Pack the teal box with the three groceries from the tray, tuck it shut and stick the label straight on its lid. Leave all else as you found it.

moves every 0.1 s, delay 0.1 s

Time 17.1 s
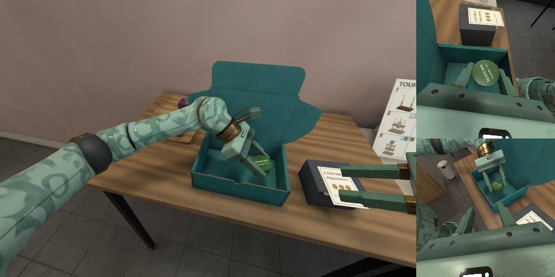C543 R561565291431556546556500583050e636542204 L541594322572563470461500408052e435569311 E514542

L506525496
L502520498
L500514499
L500508499
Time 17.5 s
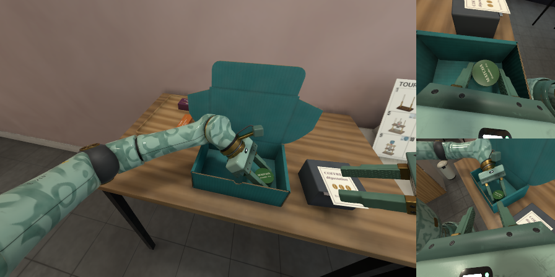C543 R561565291431556546556500583050e636542204 L543606320572563470461500408052e437575308 E514542

L500504499
L500501500500500500512
L499500500
hold
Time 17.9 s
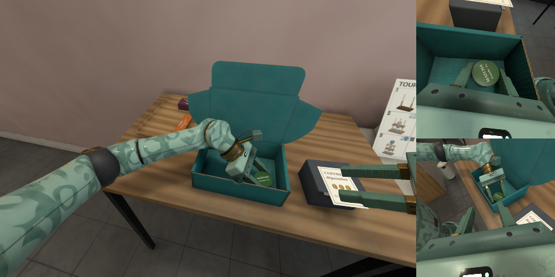C543 R561565291431556546556500583050e636542204 L543608320572563470461500408064e438576308 E514542

hold
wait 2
L500495500
L500488500
L500476501
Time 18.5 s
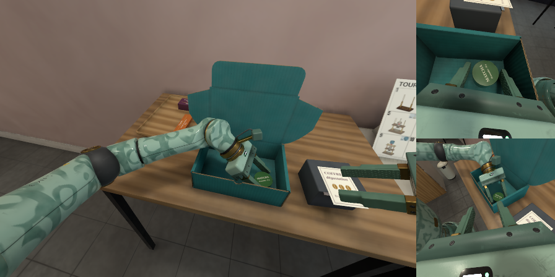C543 R561565291431556546556500583050e636542204 L543608320572563470461500408064e438576308 E514542

L498467503500499501497
L483466509500494502500
L466471514499488504500
L451478516499484505500
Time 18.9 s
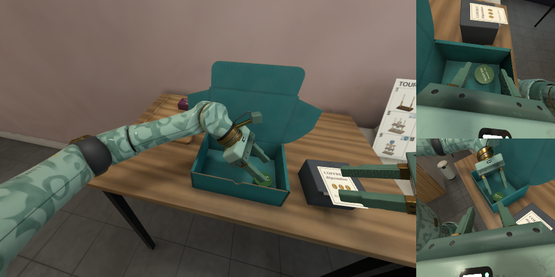C543 R561565291431556546556500583050e636542204 L538594323572564475468500405061e434570311 E514542

L444485516499482506500
L441488516499480507500
L441489518498479507500
L441490522498478506500
